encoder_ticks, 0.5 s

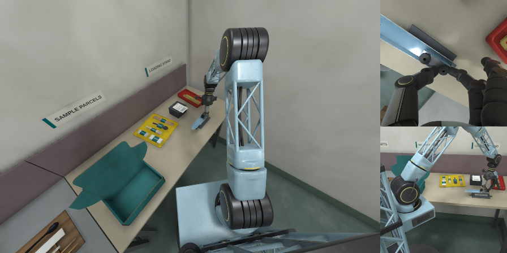R joints 5 40 -1 97 1 43 7, 761 -61 82, 1 1 -100, 97 -22 0, 20, tips 0 -23 175, 30 95 176, 0 20 178, -30 103 174. Torso joints 472. Camera 16 192 819, 63 -10 -77, -15 -99 0
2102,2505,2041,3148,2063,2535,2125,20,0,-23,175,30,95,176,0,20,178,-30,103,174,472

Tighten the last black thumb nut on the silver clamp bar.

1984,2515,1877,3150,2221,2546,2660,5,0,-15,173,30,95,176,0,5,173,-30,108,170,473
